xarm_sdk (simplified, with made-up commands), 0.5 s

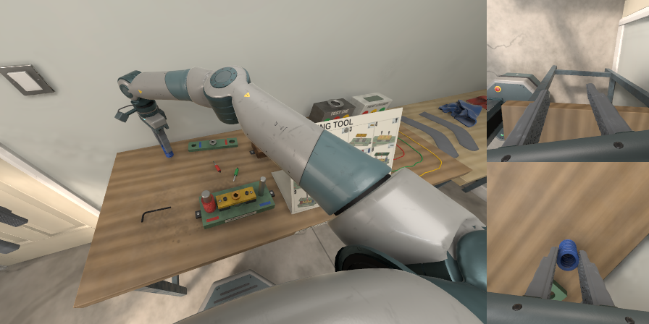R 713 146 930, 1 0 -100, 87 50 1, 31. L 422 482 990, 0 0 -100, 98 21 0, 60. Base. Head -17 48. Camera 131 -19 1409, 63 -20 -75, -30 -96 0
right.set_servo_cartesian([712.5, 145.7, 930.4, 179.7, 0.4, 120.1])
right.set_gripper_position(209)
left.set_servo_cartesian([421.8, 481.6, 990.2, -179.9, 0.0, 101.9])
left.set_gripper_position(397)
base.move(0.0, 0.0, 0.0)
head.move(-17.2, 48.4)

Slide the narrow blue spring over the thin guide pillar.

right.set_servo_cartesian([637.0, 67.9, 989.6, 179.9, 0.1, 122.4])
right.set_gripper_position(2)
left.set_servo_cartesian([421.5, 481.0, 990.6, -179.9, -0.1, 101.9])
base.move(-0.1, 0.1, 0.0)
